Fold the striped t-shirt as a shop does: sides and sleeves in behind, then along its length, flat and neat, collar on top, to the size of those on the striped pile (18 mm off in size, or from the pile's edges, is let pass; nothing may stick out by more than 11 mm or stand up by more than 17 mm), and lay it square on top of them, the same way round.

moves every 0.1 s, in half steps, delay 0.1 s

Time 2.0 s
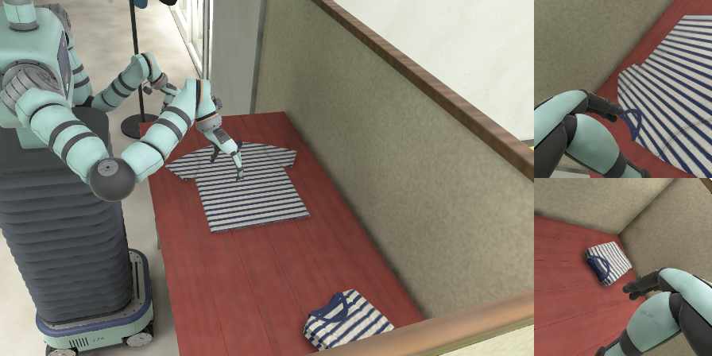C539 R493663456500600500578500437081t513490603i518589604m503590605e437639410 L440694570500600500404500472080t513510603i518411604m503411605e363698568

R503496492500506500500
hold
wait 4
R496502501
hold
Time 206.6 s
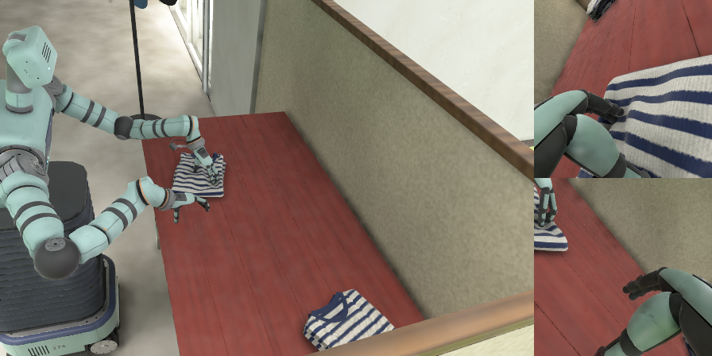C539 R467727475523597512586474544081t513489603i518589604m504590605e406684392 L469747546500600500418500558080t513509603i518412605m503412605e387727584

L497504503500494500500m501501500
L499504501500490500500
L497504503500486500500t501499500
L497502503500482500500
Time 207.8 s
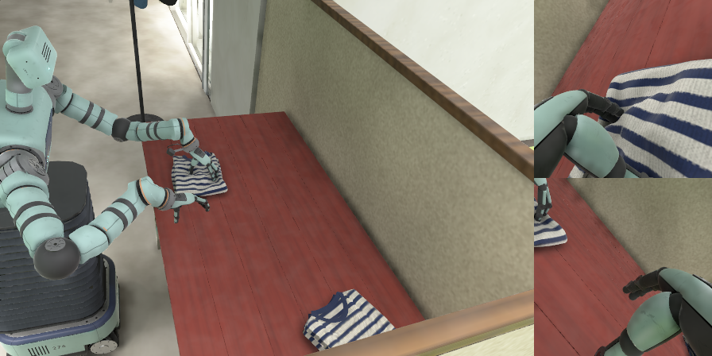C539 R467727475523597512586474544081t513489603i518589604m504590605e406684392 L467747547500600500403500524080t513505603i518413605m504413605e384730584

L489502500500478500500
L487504501500478500500
L486504500500478500500e496506501
L486502500500478500500e498498510
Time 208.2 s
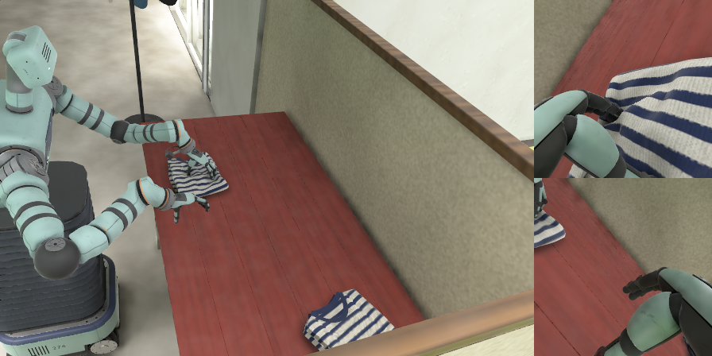C539 R467727475523597512586474544081t513489603i518589604m504590605e406684392 L465747547500600500400500508079t513504603i518413605m503413605e383732583

L484502501500476500500e497502503
L483502499500476500500
L483504499500478500500t502500501m500501501
L484504498500478500500e496504496
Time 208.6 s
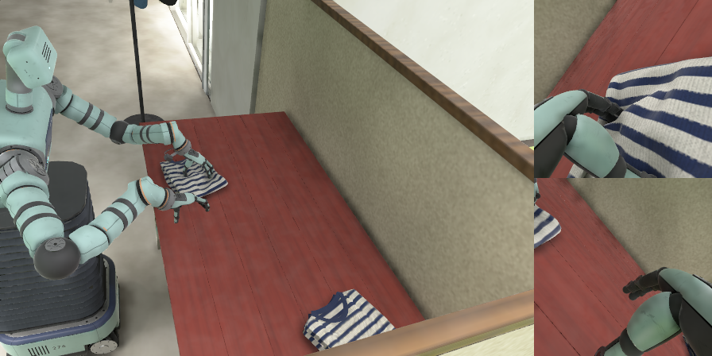C539 R467727475523597512586474544081t513489603i518589604m504590605e406684392 L462747547499600500400499491078t513504603i518413605m503412605e382732583

L484504498500480500500e500498506
L484504501500482500500t502500500e499502501
L486502500500484500500e497504497
L487504498501486499500e500500500
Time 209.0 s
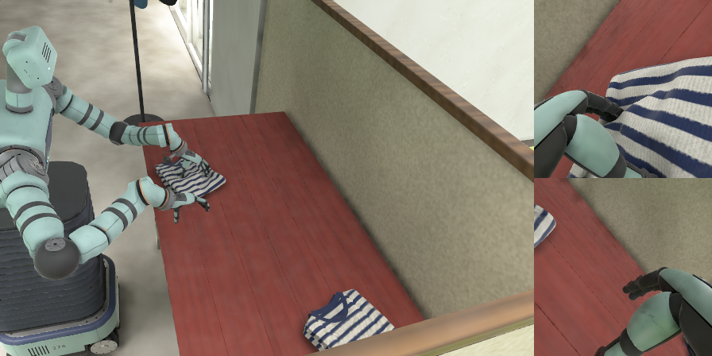C539 R467727475523597512586474544081t513489603i518589604m504590605e406684392 L459747547500600500403499476078t514503604i518413605m503412606e382733583

L492504500500490500500t501501500e501496504
L494504500500494500500e501496507
Le500498506
hold
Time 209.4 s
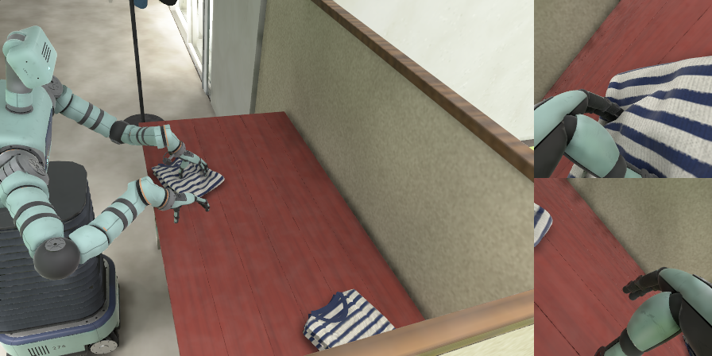C539 R467727475523597512586474544081t513489603i518589604m504590605e406684392 L458747546500600500404500470078t514504604i518413605m503412606e382732583

Lm500502500
Lt501500500
Lt500501500
hold
Lt500501500m500501500
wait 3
Lt500500499
hold
Lm500501500
hold
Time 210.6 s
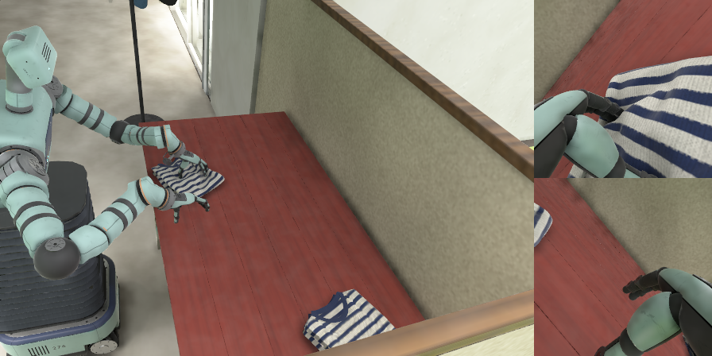C539 R467727475523597512586474544081t513489603i518589604m504590605e406684392 L458747546500600500404500470079t514504603i518413605m503413605e382732583

Lt500500501
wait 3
Li499500500
Li499502500
Li499503500
hold
Lt499500499i500503501
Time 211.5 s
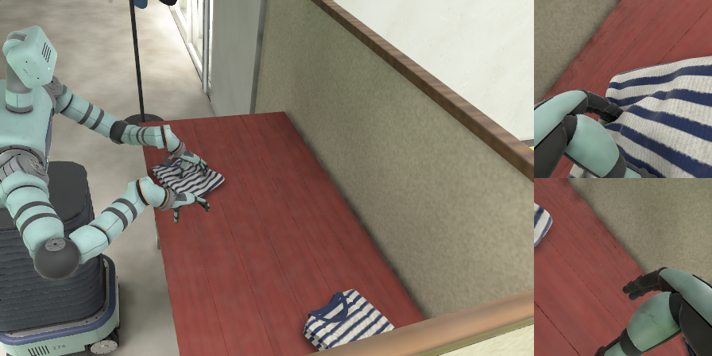C539 R467727475523597512586474544081t513489603i518589604m504590605e406684392 L458747546500600500405500470077t514504604i517415605m504413605e382732583

Li500504501
Li500505501
Li500506501
Lt500499501i501505502
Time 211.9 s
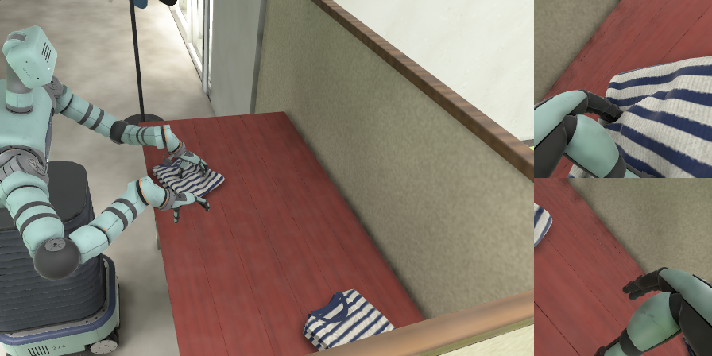C539 R467727475523597512586474544081t513489603i518589604m504590605e406684392 L458747546500600500405500470076t513504603i517419605m504413605e382732583

Li501505501
hold
Lt500500499
Lt500500499
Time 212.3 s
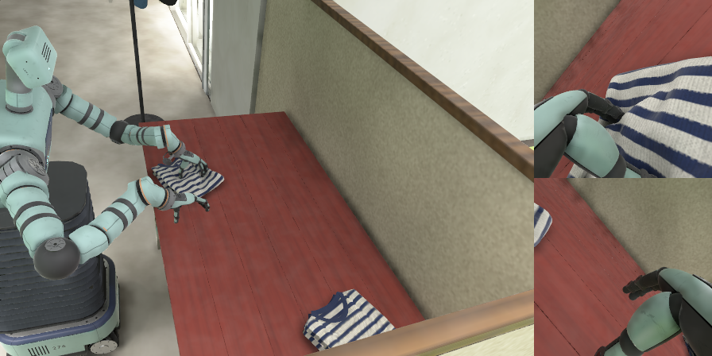C539 R467727475523597512586474544081t513489603i518589604m504590605e406684392 L458747546500600500405500470073t513504604i518422606m504413605e382732583

Li500502501
Lm499500500
hold
hold
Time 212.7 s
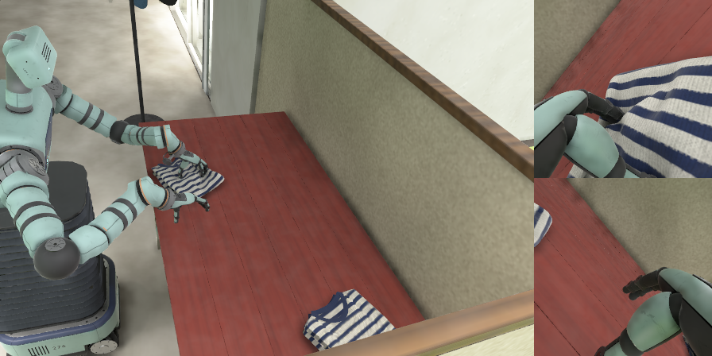C539 R467727475523597512586474544081t513489603i518589604m504590605e406684392 L458747546500600500405500470073t513504603i518423607m503413605e382732583

hold
Li500501500m500499501
Li499500500
hold
Li500499500
Li500499499m500500499
Li500499499
Li500498499
hold
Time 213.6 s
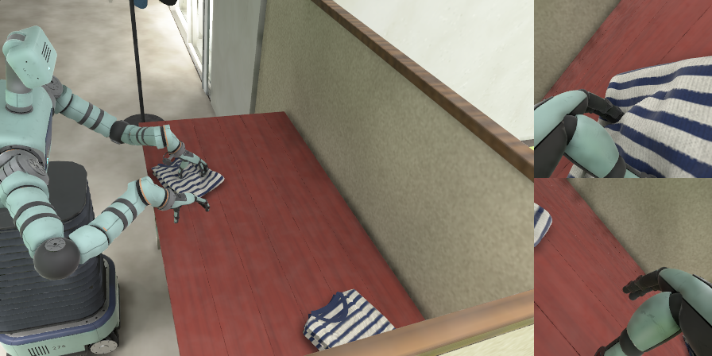C539 R467727475523597512586474544081t513489603i518589604m504590605e406684392 L458747546500600500404500470075t513504603i517421606m503412605e382732583

hold
Li500500501
Li500501500
Li500502500
Li500501500
Lt501500500
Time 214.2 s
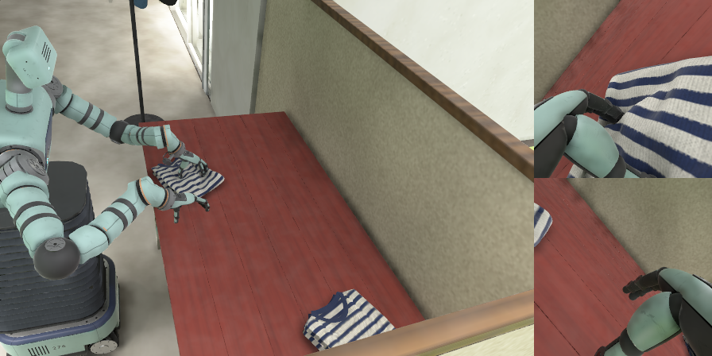C539 R467727475523597512586474544081t513489603i518589604m504590605e406684392 L458747546500600500404500470075t513504603i517421606m503412605e382732583

hold
hold
Li501501500m500501501
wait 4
Li500502500
hold
hold
Li500502501
Lt499500500
Lt500501500i499503501
Lt500501500m500500499
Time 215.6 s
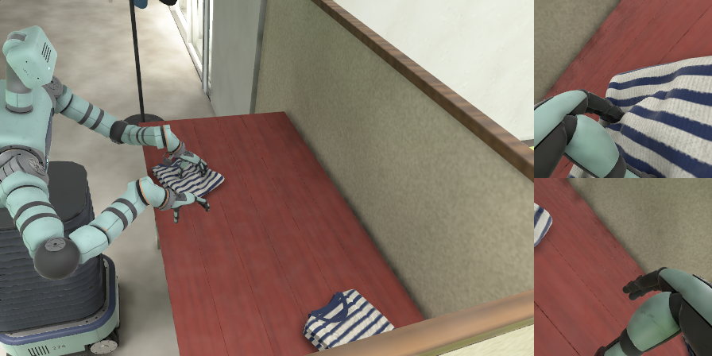C539 R467727475523597512586474544081t513489603i518589604m504590605e406684392 L458747546500600500404500470074t513504603i518422607m503413606e382732583

Lt501500500
Li500501500
hold
Li500500499
Le502492511
L497502500i500499500e514468539
Lt501500500i500500501e524442557
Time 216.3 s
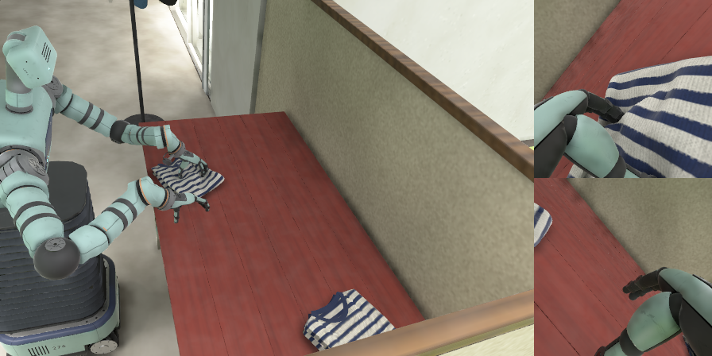C539 R467727475523597512586474544081t513489603i518589604m504590605e406684392 L458747546500600500404500470075t513504603i517421606m503413605e382731584

Li500501501m500500501e526426560
Lt502500500e528418553
Li500501500e527414543
Li500500499e524410532
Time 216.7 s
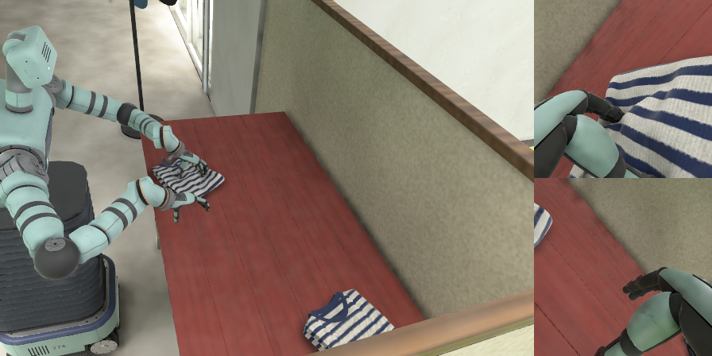C539 R467727475523597512586474544081t513489603i518589604m504590605e406684392 L458747546500600501404500470075t514504603i517421607m503412605e388716596

Li500499499e522412521
L499504501499498501500e514444509
hold
L497502503499494499500m500501500
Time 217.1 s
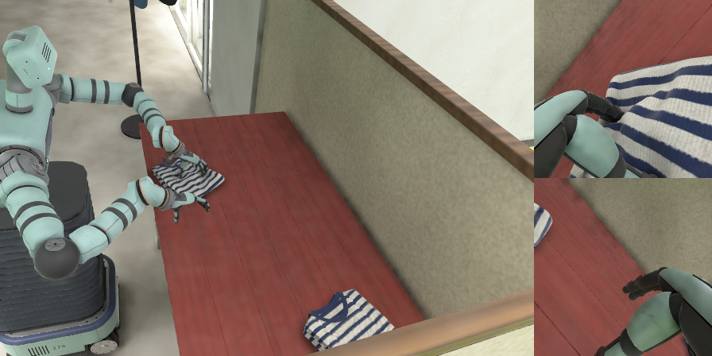C539 R467727475523597512586474544081t513489603i518589604m504590605e406684392 L458747546500600500405500470075t514504603i517420606m504412605e393699601

L496504501499490499500i500501500
L496504501500488500500t502500500
L496502501500484500500i500502501
L494504503500480500500i500502501
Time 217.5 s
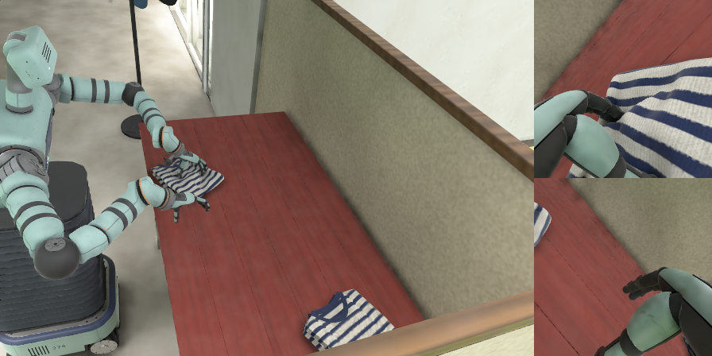C539 R467727475523597512586474544081t513489603i518589604m504590605e406684392 L457747547500600499407500464075t514504603i517421606m504412605e393699601

L491504503500480500500i500503501
L490504501500480500500
L490504501501478501500
L491504503503478500500i500501500
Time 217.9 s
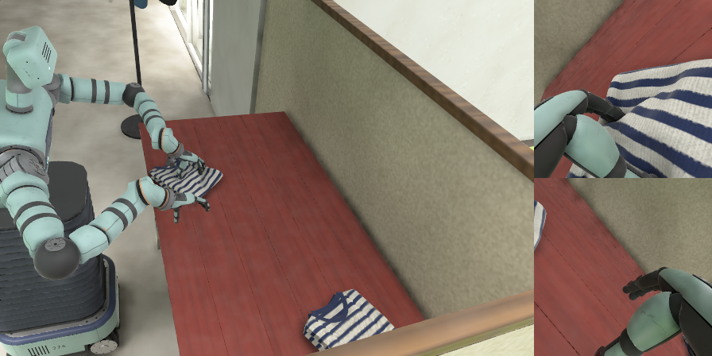C539 R467727475523597512586474544081t513489603i518589604m504590605e406684392 L456747547500600499413500450074t515504603i518422607m504413605e394698599

L489504502501478499500
L486504502500478500500i499500500m499500500
L486504502500478500500i500499500
L484504501500478500500
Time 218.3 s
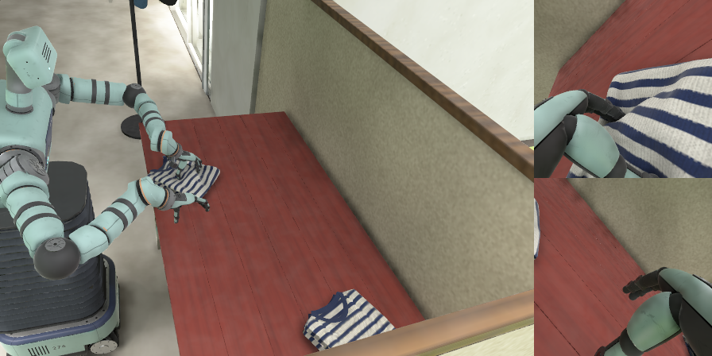C539 R467727475523597512586474544081t513489603i518589604m504590605e406684392 L454747548500600500423500436074t515504603i518422607m504413605e396698596

L483504502500478500500
L482504501500478500500e507480490
L480504499500478500500i499500500e509476489
L479504501501480501500i499499500
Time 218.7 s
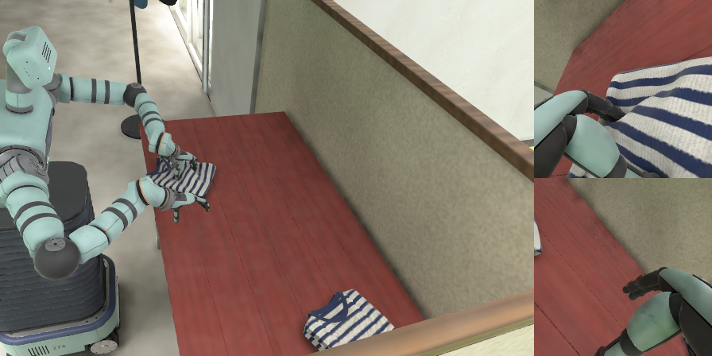C539 R467727475523597512586474544081t513489603i518589604m504590605e406684392 L451747549501600500435500424075t516504603i518421607m503412605e397695595

L477504499501480501500e507480490
L475506494499480501500e519416474
L473506495499480501500t499500500i500499499e523342440
L472504502500478503500e511334413
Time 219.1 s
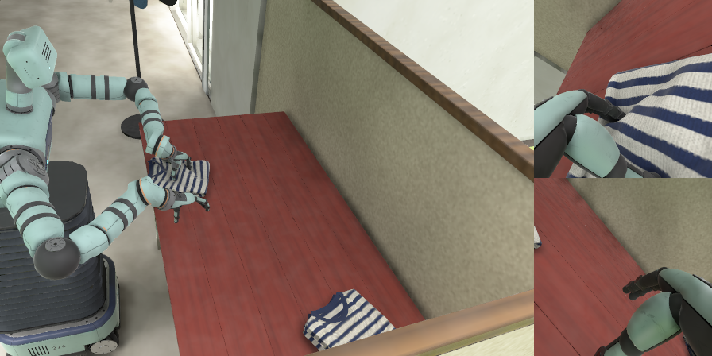C539 R467727475523597511586474544081t513489603i518589604m504590605e406684392 L447747549501600500448500415075t516504603i517419607m503412605e400684592

L473502506500478503500t498501500m500502500e499374402
L474502508501478501500e492412409
L473504506501478501500e490440419
L473504503499480501500i500501500e488460432
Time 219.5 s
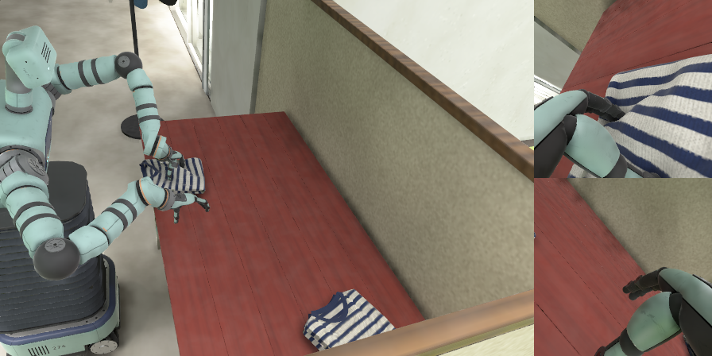C539 R467727475523597512586474544081t513489603i518589604m504590605e406684392 L441747549500600500463500407076t516505603i517419606m503412605e400654572

L474502502500482500500t498499500i500502500e488470443
L479504504501486501500i500502501e492484456
L483504502501490501500t498499500i500502501e492488471
L487504501500492500500i500503501e498498483
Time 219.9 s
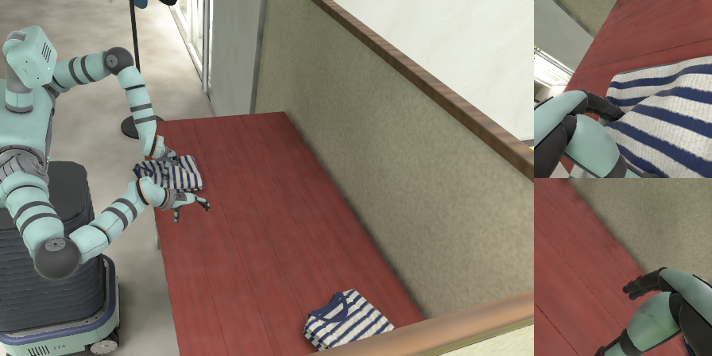C539 R467727475523597512586474544081t513489603i518589604m504590605e406684392 L436747550500600500476500403075t515505603i517420606m503413605e397646559

L492504500t498500500e499500490
L494504500
hold
hold
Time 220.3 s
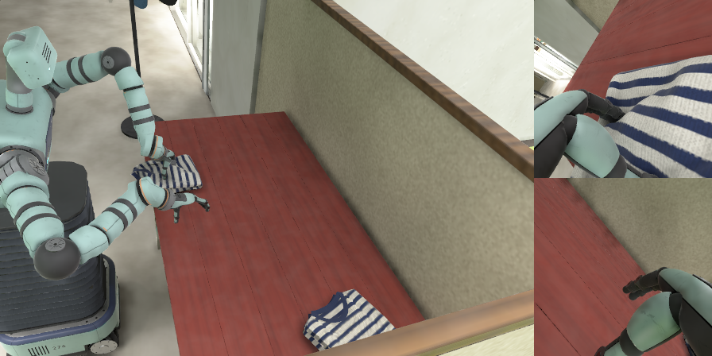C539 R467727475523597512586474544081t513489603i518589604m504590605e406684392 L435747550501600500480500402074t514505602i518422607m503413605e396645557

Lm500500501
Li499501500
hold
Lm500499500
hold
Li501500500
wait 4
Lm499499499
Li499500500
hold
hold
hold
Li500501500
hold
hold
hold
Li501501500
Lm500500501
hold
hold
hold
Li500502501
Lt500500501
hold
